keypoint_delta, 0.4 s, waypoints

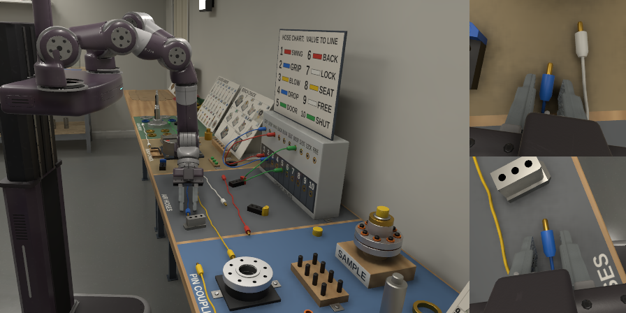R -121 532 1085, 7 82 -57, -99 -1 -13, 30. L -174 532 1469, -8 82 57, 99 0 14, 30. Base. Camera 550, 1 31 95, 100 -4 0

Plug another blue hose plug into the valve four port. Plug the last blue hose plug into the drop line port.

R500501500470499497529500505 L499501500473500496531500504 B500500500
